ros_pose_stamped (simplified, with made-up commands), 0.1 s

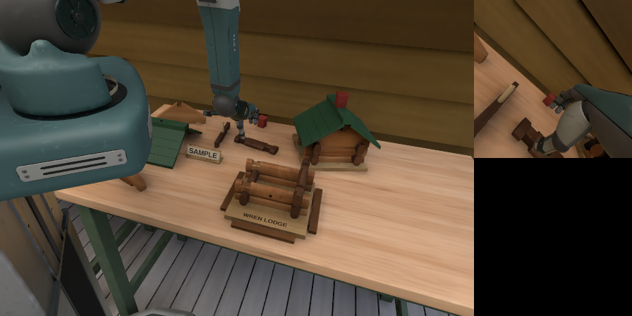R 497 397 876, 25 18 -95, 69 65 30, 64, tips 15 7 124, 21 85 125, 4 86 125. Base. Camera 132 -428 1375, 30 76 -57, 93 -35 2
pose: {position: {x: 0.4967, y: 0.3973, z: 0.8762}, orientation: {x: 0.395, y: 0.906, z: 0.133, w: 0.080}}
gripper: {position: 0.0637}
thumb: {thumb_x: 0.0152, thumb_y: 0.0068, thumb_z: 0.1244}
index: {index_x: 0.0212, index_y: 0.0854, index_z: 0.1254}
middle: {middle_x: 0.0040, middle_y: 0.0855, middle_z: 0.1254}
base: {forward: 0.0000, left: 0.0000, turn_left: 0.000}

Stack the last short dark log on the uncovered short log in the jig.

pose: {position: {x: 0.5088, y: 0.3832, z: 0.8735}, orientation: {x: 0.413, y: 0.907, z: 0.067, w: 0.050}}
gripper: {position: 0.0532}
thumb: {thumb_x: 0.0152, thumb_y: 0.0168, thumb_z: 0.1244}
index: {index_x: 0.0212, index_y: 0.0804, index_z: 0.1254}
middle: {middle_x: 0.0040, middle_y: 0.0835, middle_z: 0.1254}
